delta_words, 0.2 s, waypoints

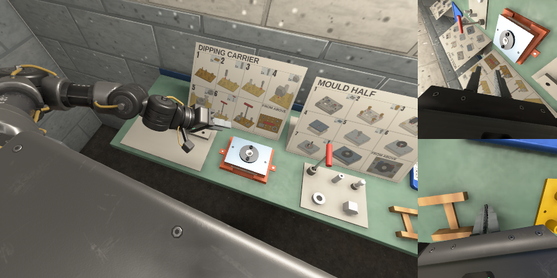R 745 717 97, 2 98 20, 100 0 -9, 6. L 45 515 365, 82 54 18, -57 77 29, 29. Base. Head 25 58. Camera 731, 0 85 53, 100 0 0

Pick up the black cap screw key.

R right 0 tipaway 1 close 6 L right 0 B501500500 E499500
